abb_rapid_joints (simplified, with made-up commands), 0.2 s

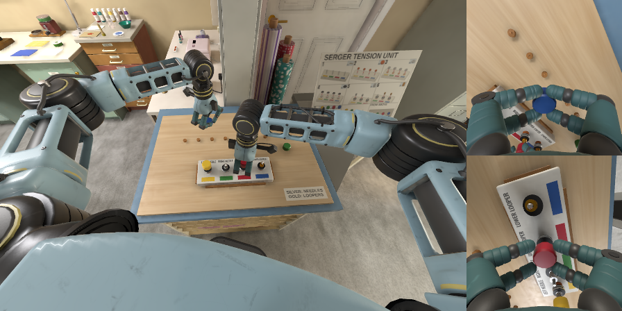R joints 88 7 -99 91 88 -80 -100, 403 57 76, 0 0 -100, -100 -8 0, 21, tips 19 -18 109, 19 19 109, -19 18 109, -19 -19 109. L joints 86 47 -89 90 -93 88 25, 523 228 115, 0 0 -100, 95 -32 0, 3, tips 19 10 107, 19 -10 107, -19 -11 107, -19 10 107. Torso joints 724. Base. Head 15 57. Camera 122 20 561, 53 14 -84, 26 -96 0
T_ROB_R: MoveAbsJ [88.2,6.7,-99.3,91.2,87.9,-80.5,-99.6], v10, fine, tool0;
T_ROB_R: g_MoveTo 20.8;
T_ROB_R: Set_thumb [18.7,-18.4,109.2];
T_ROB_R: Set_index [18.6,18.6,109.2];
T_ROB_R: Set_middle [-18.6,18.2,109.0];
T_ROB_R: Set_ring [-18.6,-18.6,109.3];
T_ROB_L: MoveAbsJ [86.0,46.5,-89.0,90.0,-93.0,87.9,25.0], v10, fine, tool0;
T_ROB_L: g_MoveTo 3.0;
T_ROB_L: Set_thumb [18.7,9.6,107.3];
T_ROB_L: Set_index [18.6,-9.6,107.0];
T_ROB_L: Set_middle [-18.6,-10.6,107.3];
T_ROB_L: Set_ring [-18.6,10.5,107.4];
Set_torso [724.4];
Set_base [0.0,0.0,0.0];
Set_head [15.2,56.6];

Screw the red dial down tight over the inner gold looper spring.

T_ROB_R: MoveAbsJ [88.4,6.7,-99.5,91.4,88.1,-80.4,-133.5], v10, fine, tool0;
T_ROB_R: g_MoveTo 20.5;
T_ROB_R: Set_thumb [18.7,-18.3,109.3];
T_ROB_R: Set_index [18.6,18.3,109.0];
T_ROB_R: Set_middle [-18.6,18.1,108.8];
T_ROB_R: Set_ring [-18.6,-18.4,109.1];
T_ROB_L: g_MoveTo 0.0;
T_ROB_L: Set_thumb [18.7,2.6,102.7];
T_ROB_L: Set_index [18.6,1.4,98.8];
T_ROB_L: Set_middle [-18.6,2.1,96.6];
T_ROB_L: Set_ring [-18.6,-2.1,96.5];
